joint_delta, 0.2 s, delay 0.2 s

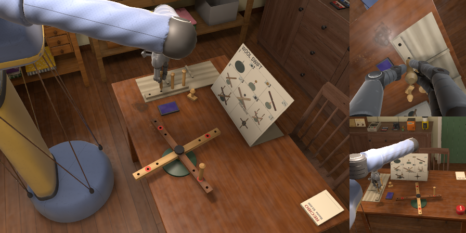R joints 77 26 -110 105 -68 -19 110, 636 -60 888, 2 0 -100, 55 83 1, 3, tips 0 -13 176, 15 12 178, -15 12 178. Torso joints 929. Base. Camera 339 -1143 1917, 21 61 -77, 95 -32 1

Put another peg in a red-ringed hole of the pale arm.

R515619476660554328499497t500507497i500496499m500496499 B500500500
